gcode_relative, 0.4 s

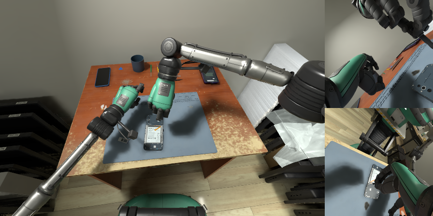R 431 -5 849, 9 9 -99, -97 22 -7, 0, tips 13 38 124, 21 48 122, 4 54 123, -9 33 67, -19 34 62. L 549 96 824, 73 -26 -63, -52 38 -76, 10, tips 17 -29 107, 18 -65 108, 6 -43 74, -10 -40 66, -21 -40 60. Base. Head 0 44. Camera 148 0 1259, 60 0 -80, 0 -100 0

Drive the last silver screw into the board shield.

T1 G91 G1 X0.0 Y0.0 Z0.0 A0.0 B0.0 C0.0 S0.4
T2 G91 G1 X0.0 Y0.0 Z0.0 A0.0 B0.0 C0.0 S10.3
